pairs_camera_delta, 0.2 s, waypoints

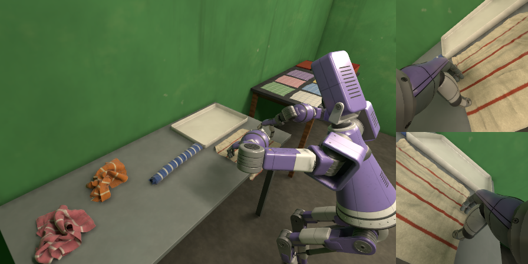R 425 21 1492, -4 83 55, -76 -39 53, 58, tips 15 10 124, 21 83 125, 4 83 125, -13 83 121. L 223 141 1298, -4 83 56, 75 39 -53, 57, tips 15 -11 125, 21 -83 125, 4 -83 125, -13 -83 121. Base. Camera 1702, 5 -83 -56

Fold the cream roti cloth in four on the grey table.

R: position x=-2 y=+9 z=+7 rotation rx=+0.0 ry=+0.0 rz=+0.1 grip=+1 thumb thumb_x=+0 thumb_y=+0 thumb_z=+0 index index_x=+0 index_y=+0 index_z=+0 middle middle_x=+0 middle_y=+0 middle_z=+0 ring ring_x=+0 ring_y=+0 ring_z=+0 | L: position x=-1 y=+8 z=+6 rotation rx=+0.1 ry=+0.0 rz=+0.0 grip=+1 thumb thumb_x=+0 thumb_y=+0 thumb_z=+0 index index_x=+0 index_y=+0 index_z=+0 middle middle_x=+0 middle_y=+1 middle_z=+0 ring ring_x=+0 ring_y=+0 ring_z=+0 | base forward=+0 left=+0 turn_left=+0.0
